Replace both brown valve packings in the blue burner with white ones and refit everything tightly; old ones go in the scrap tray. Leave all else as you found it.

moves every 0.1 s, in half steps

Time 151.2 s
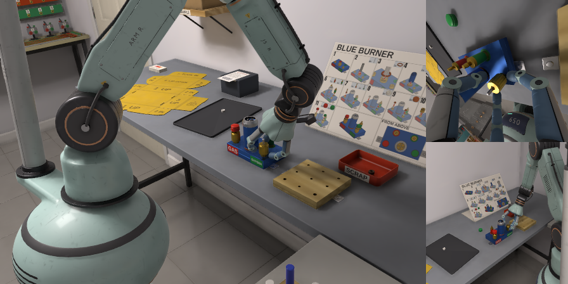C527 R524615474472584547471539413042t500471646i525514647m475515647e489494443

R500502500530414451500
R500500500530414451500
R500500500530414451500
R500500500527414451500
R500500500529414450500
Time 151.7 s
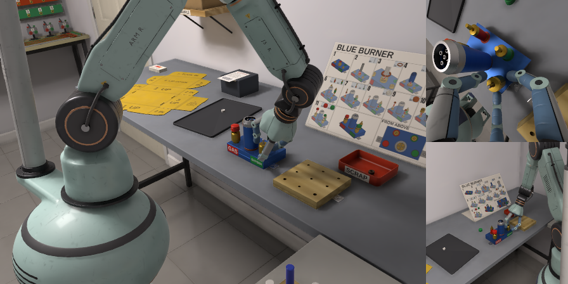C527 R524616474472584547566552446041t500471646i525514647m475515647e489494443

R500500500530412451500
R500500500530412451500
R500500500530414451500
R500500500529414450500
R500500500529412450500
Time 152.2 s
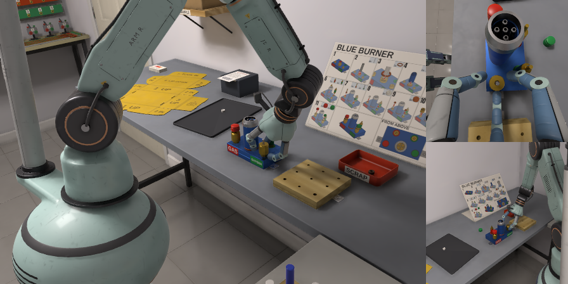C527 R524616474473584547595516527041t500471646i525514647m475514646e489494443

R500500500529412450500
R500500500530412451500
R500500500529414453500
R500500500529412450500
R500500500529414450500
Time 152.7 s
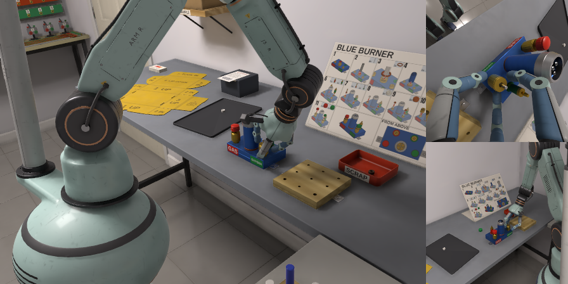C527 R524616474472584547541466585041t500471646i525514647m475514646e489494443

R500500500530414451500
R500500500530412451500
R500500500527418454500
R500500500516448471500
hold
